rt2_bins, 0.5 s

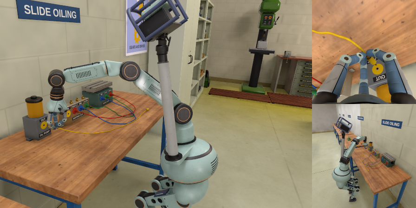R 424 472 82, 10 2 -99, 77 63 9, 0, tips 0 -2 146, 13 7 145, -6 2 144. Base. Camera -528 1111 575, 48 -82 -32, -85 -52 5

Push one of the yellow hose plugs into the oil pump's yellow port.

0 143 130 128 127 132 114 255 128 128 128 128 128 128 128 128 128 128 128 128
